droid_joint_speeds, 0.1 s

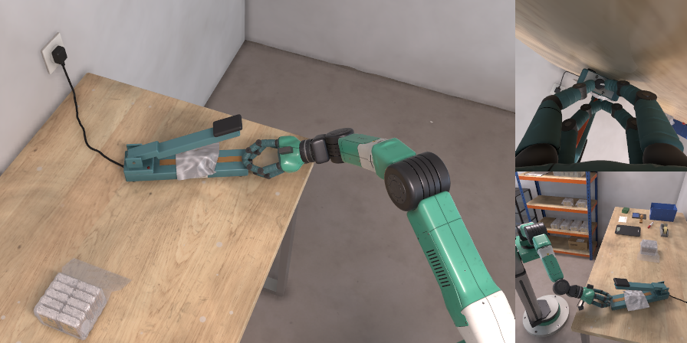R joints 90 60 70 -90 -50 -61, 258 -730 36, 77 -48 -42, 30 85 -42, 10, tips 19 -15 145, 18 11 145, -18 5 146, -18 -5 146. Torso joints 735. Camera 648 129 1214, -27 -55 -79, -91 41 2

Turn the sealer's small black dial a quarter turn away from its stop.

[0.01, 0.02, -0.10, -0.17, -0.02, 0.28, 1.00, 0.000, 0.000, 0.000, 0.000, 0.000, 0.000, 0.000, 0.000, 0.000, 0.000, 0.000, 0.000, 0.000]
